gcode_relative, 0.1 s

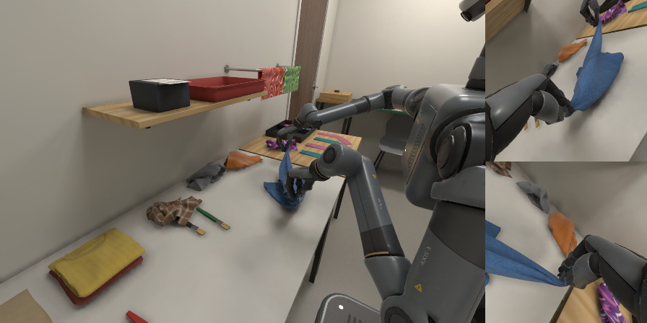R 597 -334 890, 0 -1 -100, 97 26 -1, 0, tips 14 35 124, 24 48 124, 6 51 126, -13 48 121. L 387 47 902, 8 -4 -100, -92 37 -9, 0, tips 13 -46 121, 23 -43 122, 6 -56 128, -13 -47 121. Base. Camera 232 672 1317, 47 -77 -43, -85 -53 2

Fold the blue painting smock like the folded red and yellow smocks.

T1 G91 G1 X-0.5 Y0.4 Z4.2
T2 G91 G1 X5.7 Y-2.3 Z12.1 A-0.2 B-1.1 C0.2 S0.0
